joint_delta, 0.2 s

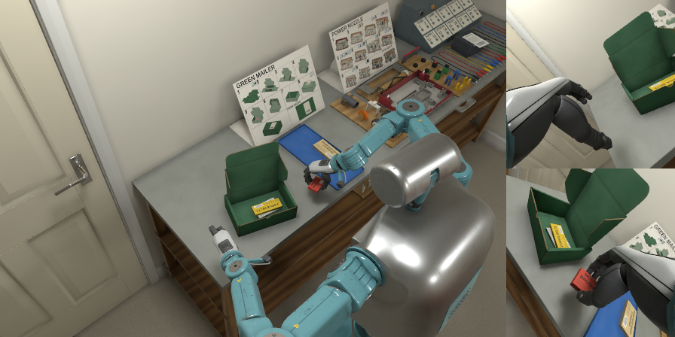R joints 93 40 -93 131 45 -81 81, 442 -91 109, 0 0 -100, 97 25 0, 35, tips 16 23 124, 21 73 125, 4 73 125. L joints 33 111 -43 135 24 -14 85, 443 342 182, 33 -23 -91, -92 14 -37, 85, tips 15 3 124, 21 -96 125, 4 -97 125. Torso joints 271. Base. Camera -95 739 1336, 47 -44 -76, -69 -73 0

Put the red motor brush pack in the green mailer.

R501329511433514336690485t501514497i500491498m500495499 L501503501501502502501499t500500500i500501500m500501500 T499 B500500500
